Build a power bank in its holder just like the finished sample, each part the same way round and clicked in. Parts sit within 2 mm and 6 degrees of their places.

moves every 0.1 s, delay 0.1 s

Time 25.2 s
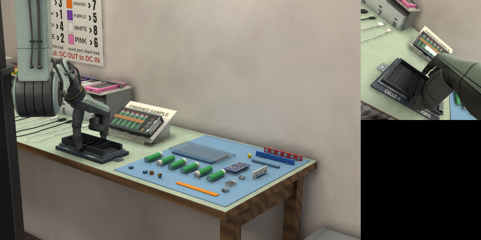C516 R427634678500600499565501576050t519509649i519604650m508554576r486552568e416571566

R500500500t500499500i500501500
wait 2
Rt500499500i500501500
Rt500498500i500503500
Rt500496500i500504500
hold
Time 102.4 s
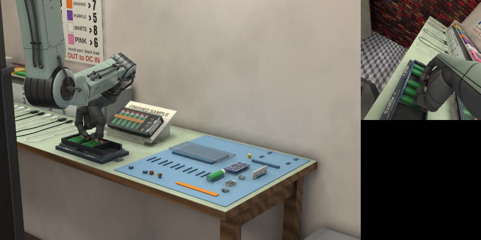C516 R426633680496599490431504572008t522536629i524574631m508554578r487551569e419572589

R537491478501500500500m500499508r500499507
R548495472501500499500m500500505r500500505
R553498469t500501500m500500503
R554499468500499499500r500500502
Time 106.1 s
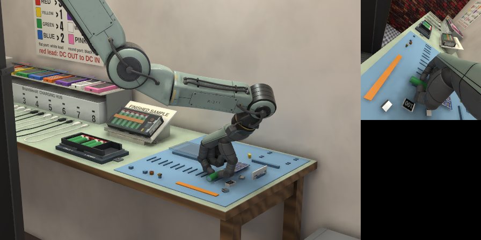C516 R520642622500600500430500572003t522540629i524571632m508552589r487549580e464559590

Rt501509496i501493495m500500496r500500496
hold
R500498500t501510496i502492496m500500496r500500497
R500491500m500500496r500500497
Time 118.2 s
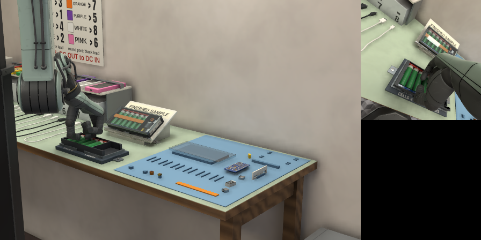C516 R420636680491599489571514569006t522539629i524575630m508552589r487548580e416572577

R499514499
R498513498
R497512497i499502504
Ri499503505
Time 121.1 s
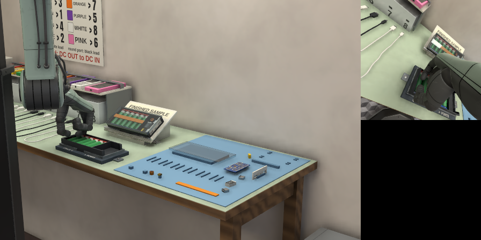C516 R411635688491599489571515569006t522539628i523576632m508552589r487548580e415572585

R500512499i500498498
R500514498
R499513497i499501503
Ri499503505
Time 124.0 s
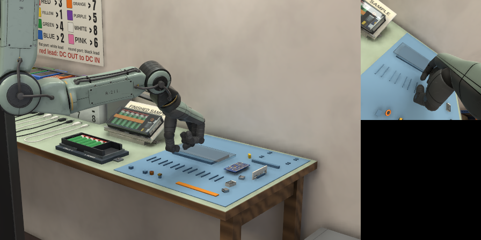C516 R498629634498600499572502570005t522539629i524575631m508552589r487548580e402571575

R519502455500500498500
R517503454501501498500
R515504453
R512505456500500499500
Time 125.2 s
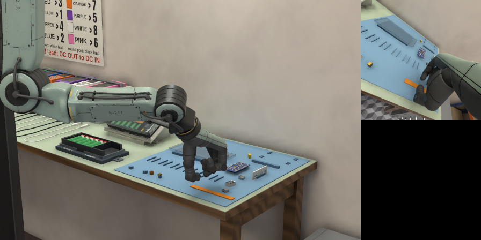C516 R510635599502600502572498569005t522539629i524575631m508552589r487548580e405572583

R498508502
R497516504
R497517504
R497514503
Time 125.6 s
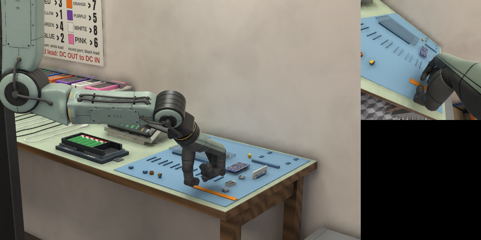C516 R509640601501600502572498569005t522539629i524575631m508552589r487548580e405572583

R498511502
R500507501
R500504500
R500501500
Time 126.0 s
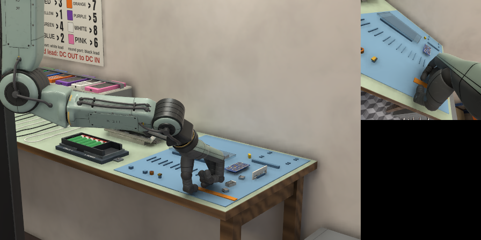C516 R508644601501600502572498569005t522539629i524574630m508552589r487548580e405572582

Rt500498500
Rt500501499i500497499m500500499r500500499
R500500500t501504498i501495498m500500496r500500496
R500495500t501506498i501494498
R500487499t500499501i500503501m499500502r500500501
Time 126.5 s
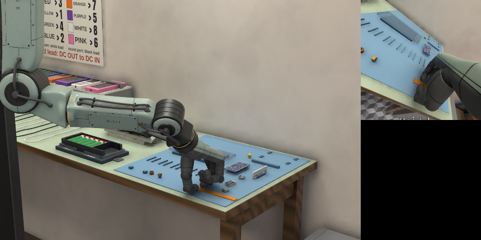C516 R508644601501600502572498569001t523541627i524571629m508552586r487548577e405572582

R500480499i499505502m499500503r500500503
R501485500
R501495500m500501501
hold
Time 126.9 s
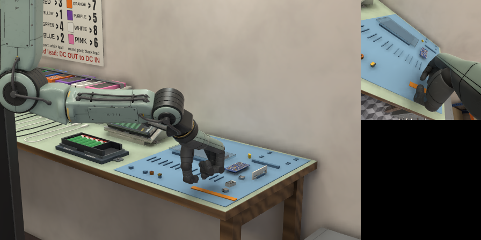C516 R508637601502600502572498569005t523539628i524574630m508552589r487548579e404572583

R500500500m500500501
R500495500
R501490499
R510488492498500497500
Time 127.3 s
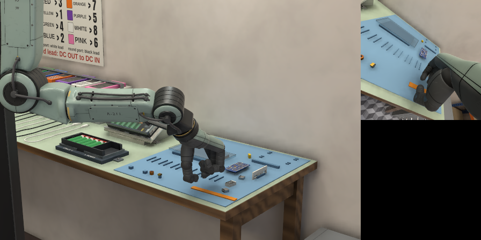C516 R508636601502600502572498569006t522539628i524575631m508552590r487548579e404572583

R523489483495499494500
R527494480494499493500
R524500483495500494500
R516505489497500496500
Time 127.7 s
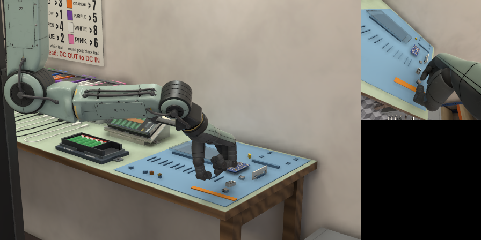C516 R518633594510599495571496570006t522539628i524575631m508552590r487548579e408572582

R506508495
R501506499499500499500
R500503500
hold
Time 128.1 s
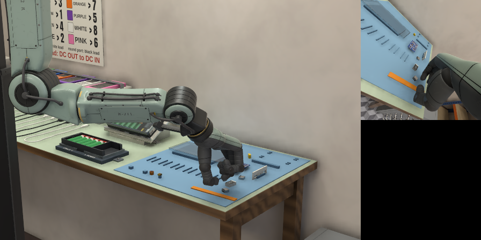C516 R521635592512599493571496570006t522539628i524575631m508552590r487548579e411572582

hold
R494508504500498500500
R489515508500496500500
R491516507
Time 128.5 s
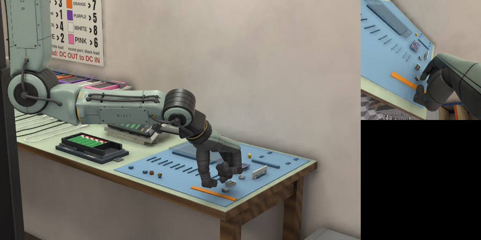C516 R519638593512599493569496572006t522539628i524575631m508552590r487548579e410572582

R495514504
R498511501
R499508500
R500504500
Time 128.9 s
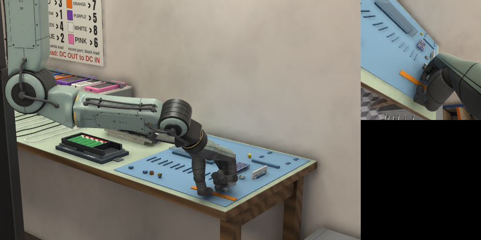C516 R517643594513599493568496573006t522539628i524575631m508552590r487548579e409572582

hold
hold
R500501500t500503500i500497500
Rt500504500i501496500
Rt500504500
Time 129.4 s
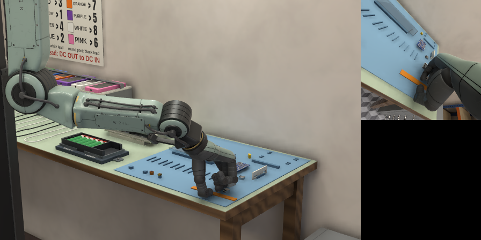C516 R518644594513599494568496573003t522540628i524573630m508552590r487548579e409572582

Ri501496501
Rt500502500i500496501
Rt500499500i499500500
Rt500503498i500497498m500500497r500501498
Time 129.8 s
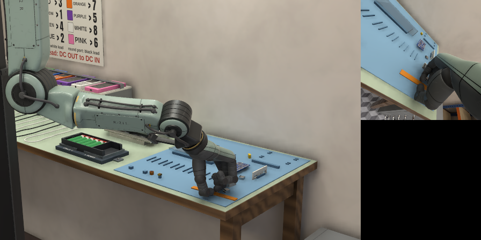C516 R518643595513599494568496573000t522542629i525570631m508552590r487548579e409572582

Rt501507496i501494497m500500496r500500496
R500497500i501493497m500500496
R500489500t501509496i501492497m500500496r500500497
R499481507m500500496r500500497
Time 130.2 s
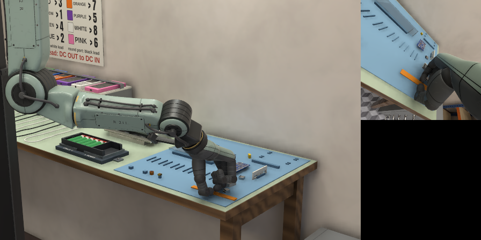C516 R517643594513599493568496573000t522542629i524570630m508552585r487548576e409572582

R496476519m500500496r500500497
R493477532i502492496m500500496r500501497
R490482543m500500496r500501497
R487488549
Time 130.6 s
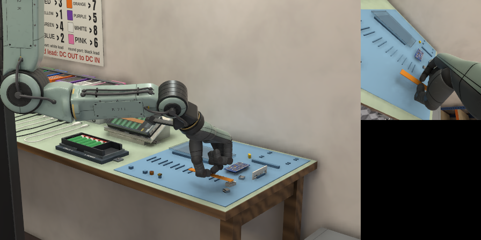C516 R515633605513599493568496573000t522542629i525570631m508552580r487549572e406572582

R485492549501500500500m500501497r500501497
R482495548
R479497547501501500500
R477497547m500501499r500502499
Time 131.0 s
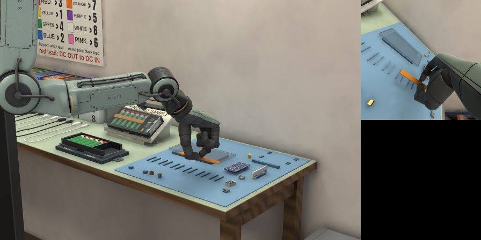C516 R508630626512599493569497572000t523542629i525570631m508553576r487550569e402571578

R476498545
R473500542
R471500541
R468500538
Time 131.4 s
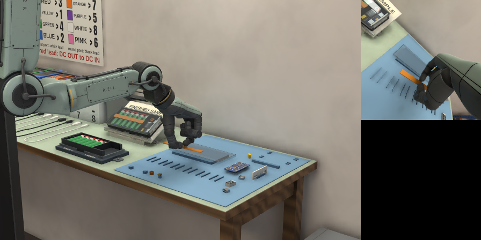C516 R496629646513599492570496572001t523542629i525570631m508554576r487552568e403571573

R466500536501501501500
R463500534
R460500531
R458501529
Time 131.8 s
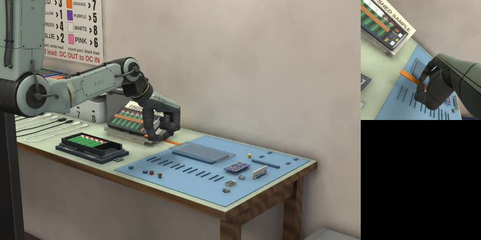C516 R481629661513599493570496571001t523542629i525570631m508554576r487552568e407571570

R456501526
R454500524501500501500
R453500521
R452501517500500501500
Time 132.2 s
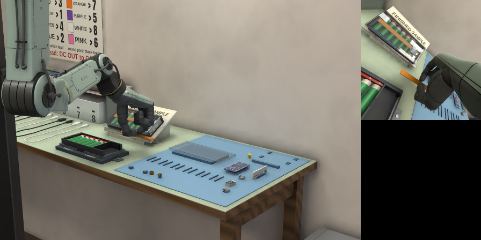C516 R461629673513599494571495571001t523542629i525570631m508554576r487552568e411571569

R451501514
R449500512500501501500
R449499510
R454498507
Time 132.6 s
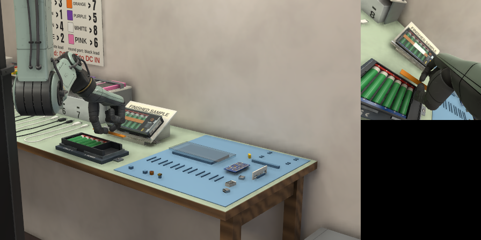C516 R439629679514599494571494570001t523542629i525570631m508554576r487552568e415572571

R462499504
R476503502
R489506501
R497505500
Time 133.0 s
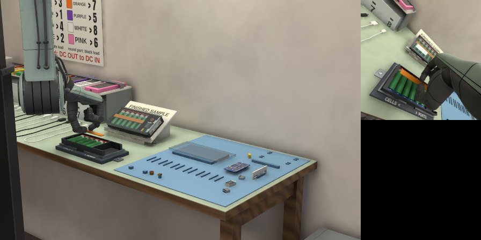C516 R425629680514599494571495570001t523542629i525570631m508554576r487552568e417572575

hold
hold
hold
R500507500498500499500
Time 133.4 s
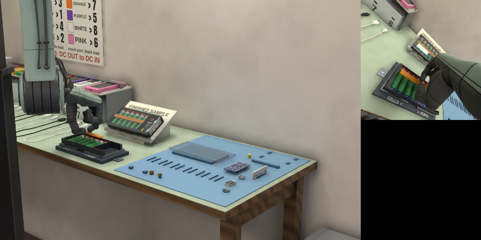C516 R424630680513599493571496570001t523542629i525570631m508554576r487552568e417572576

R499513500497500497500
R499512500i501491495
R500508501499500499500
R500504501
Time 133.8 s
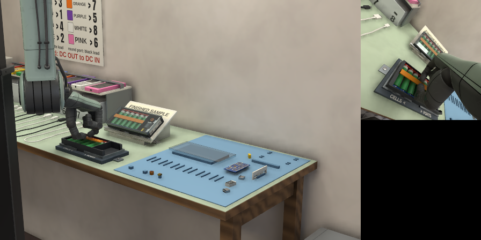C516 R424635680515598490571496570001t523542629i525570631m508554576r487552568e416572577

R499501501501500501500
R499501500502500502500
R500502499502500502500
hold
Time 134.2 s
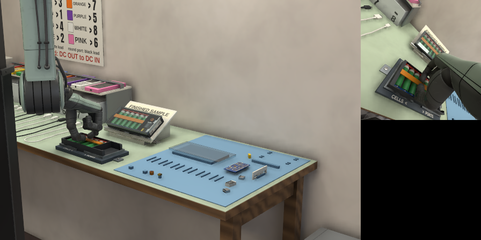C516 R424636680514599492571496570001t522542629i525570631m508554576r487552568e416572577

R500501500501500501500
R500501500
R501501500
hold
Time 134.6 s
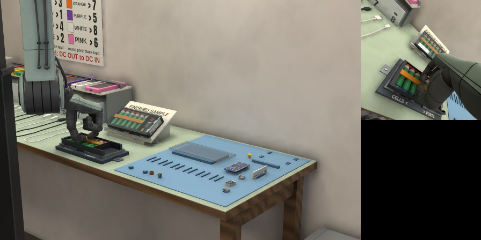C516 R424636681513599493571496570001t522542629i525570631m508554576r487552568e417572576

hold
Rt501507497i501493496
Rt500502499i500498499
Rt500499500i500501500
hold
Rt500499500
Rt500498500i500502500
R500500500500500502500
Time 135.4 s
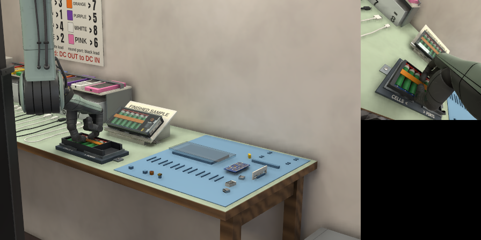C516 R424636680513599493571496570002t522541629i524571631m508554576r487552568e417572576

R500497499502500508500t500499500m500499503r500499503
R501494498504501514500m500499507r500498506
R500494497499501514500m500500507r500499506
R497497496494500511500m500500507r500499506
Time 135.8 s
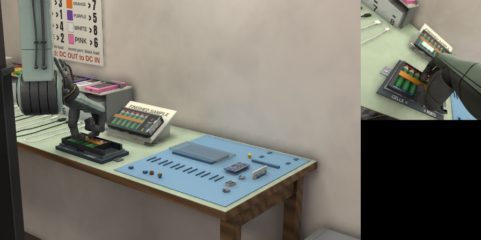C516 R424635680498600495572505569004t522540629i524572631m508553581r487550572e417572573

R497503498495500506500m500500506r500498505
R499507500m500500503r500498505
R499509500t500501500m500500502
R499512498i499501502m500500502
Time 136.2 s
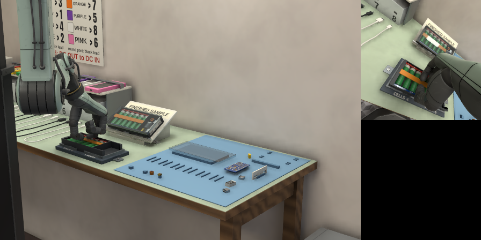C516 R423635679491599490571514569003t522540629i525571629m508553587r487548579e416572575

R499511498i499503503
Ri498504505m500499502
R498509497i498505506
Ri498506507
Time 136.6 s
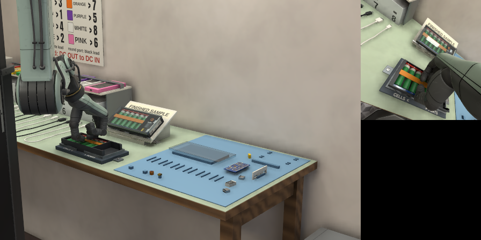C516 R423636680491599491571513569001t522541629i525569626m508552589r487548580e416572575

R498507497t500497500i497509507
R498500497t500494500i497515507
R500492497498499500500t500491501i496520506
R513487494498494499500t500489501i496524504
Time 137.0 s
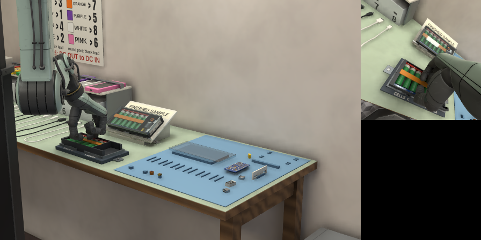C516 R422635679491599491571513569008t522537629i523576631m508552590r487548580e416572575

R526485491499489498500t500489501i498513499
R535489487500486498500t500492501i500501497
R538495486501485498500t500496499i501495497
R538497486501485498500
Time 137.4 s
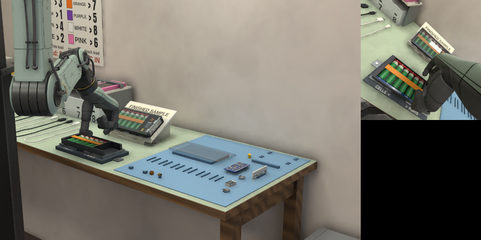C516 R435630674494599488558513580028t522524630i521592631m508552590r487548580e415572570

R538499486501485498500
R538499487501485498500
R537499487501485497500
R537499486501485497500
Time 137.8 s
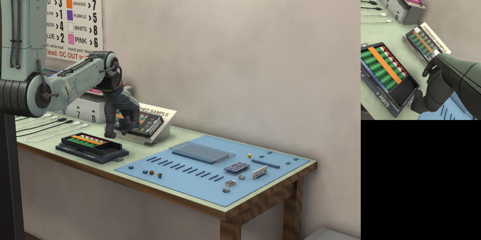C516 R452629669499599489539510592028t522524629i522589630m508552590r487548580e409571567

R537500486501485498500
R538500486501485498500
R539500486500484498500
R541501485500483498500
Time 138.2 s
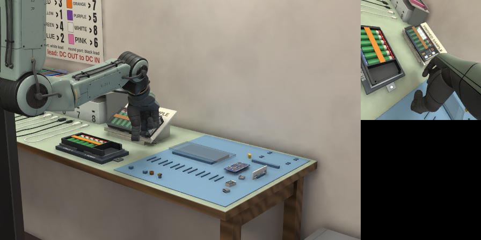C516 R468629663504600492517507598028t522524629i522589630m508552590r487548580e407571572

R544500484501483498500
R547500483501481498500
R552500481501479498500
R556500480502478499500
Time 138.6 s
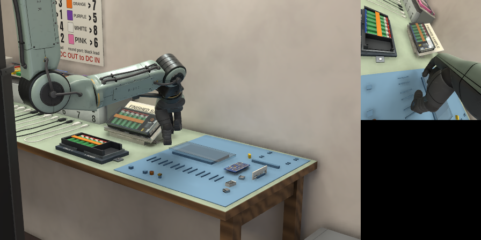C516 R488629656508600496488505599028t522524629i522589630m508552590r487548580e417572582

R556501480502478499500
R554501480501479499500
R548500482501481499500
R542500485501484499500
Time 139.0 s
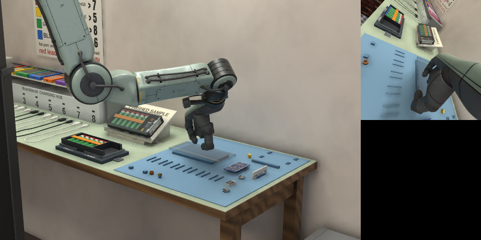C516 R513630647509600503457501590028t522524629i522589630m508552590r487548580e441569591

R538501486501485499500
R535501487500486499500
R532502489500488500500
R528503490501489500500
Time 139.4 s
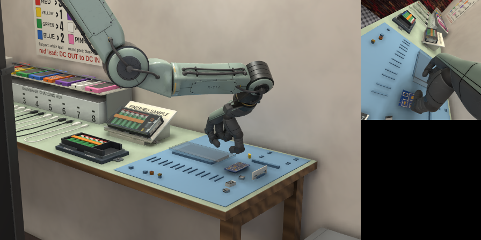C516 R529630641509599508438500578028t522524629i522589630m508552590r487548580e463560594

R520505492501492500500
R511509496500496500500
R504507499
R501502499
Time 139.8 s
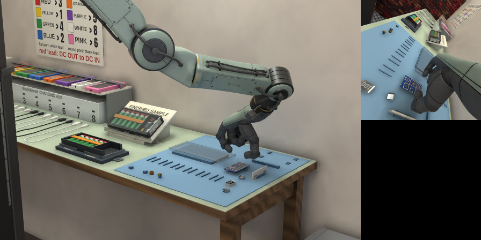C516 R536633639507599510430498572028t522524629i522589630m508552590r487548580e478550596

hold
hold
R495509496
R491517493
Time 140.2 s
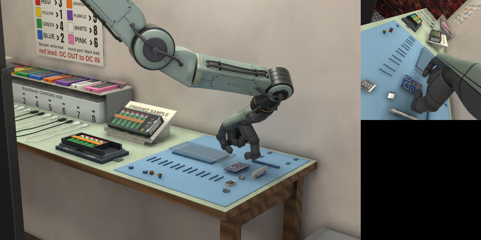C516 R537634638508599509430498572028t522524629i522589630m508552590r487548580e478549596

R492517494
R496513496
R498510498
R499507499
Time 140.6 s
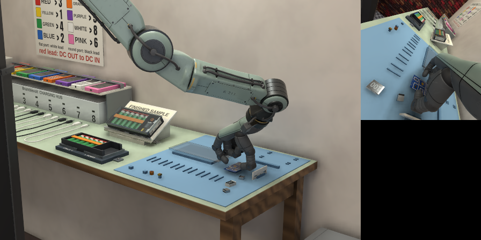C516 R533641636507599509430498572028t522524629i522589630m508552590r487548580e477550595

R500504500
R500501500
hold
hold
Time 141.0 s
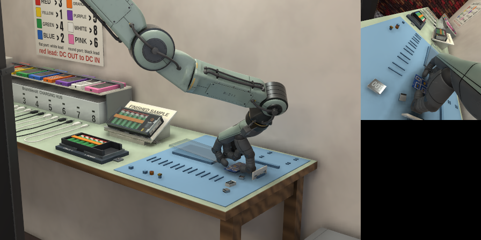C516 R533642636507599509430498572028t522524629i522589630m508552590r487548580e478549595

hold
Ri500498500
Rt500503500i500495500
hold
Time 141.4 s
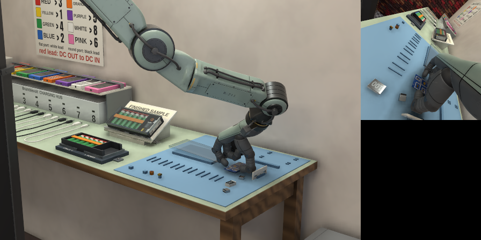C516 R533642636507599509430498572027t522524629i522588630m508552590r487548580e478550595

Rt500505500i500495500
Rt500504500i500495500
Ri500495500
Rt500498500i500499500
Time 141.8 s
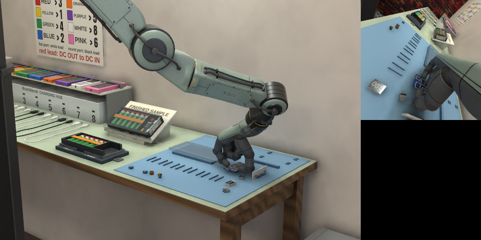C516 R533642636507599509430498572019t522528629i523582630m508552590r487548580e478550595

Rt500500499i500498499m500500498r500500499
R500499500t501502499m500499496r500500496
R500492500500501500500t501504499i501497499
R499485500500502500500t501504499i501496499m500500496r500500496
R494484501500507499500t500503499m500500496r500500497
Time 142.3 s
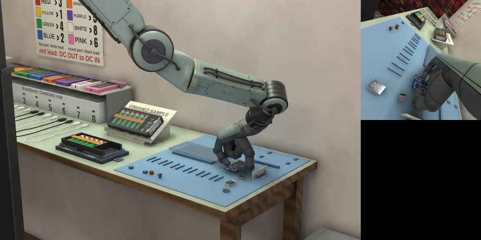C516 R533641636507599509431498572018t523529628i523581630m508551586r487548576e477551595

R489487502500512500500m500500496r500500497
R486489502500515500500m500500497r500501497
R486490502500518500500m500501498
R482494503500522500500
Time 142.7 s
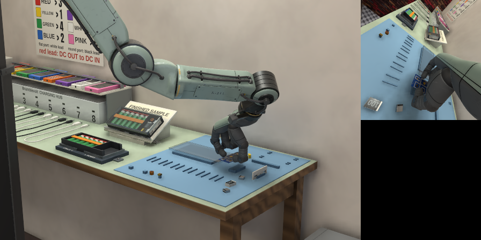C516 R530634636509599508443499582018t523530629i523582631m508551581r487549572e464559592

R478497504501526500500m500501498r500501499
R476498504501528500500
R474499504500530500500
R472500505500533500500
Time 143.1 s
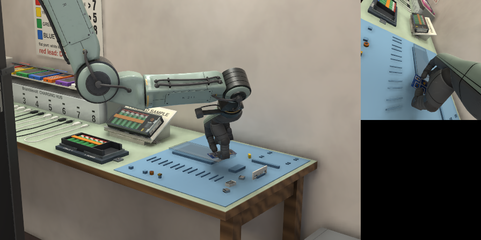C516 R521632638511599504477499597018t523530629i523582631m508553579r487550571e443568588

R472500505501533499500
R475500504501529499500
R479501504500526499500
R481502504500524499500
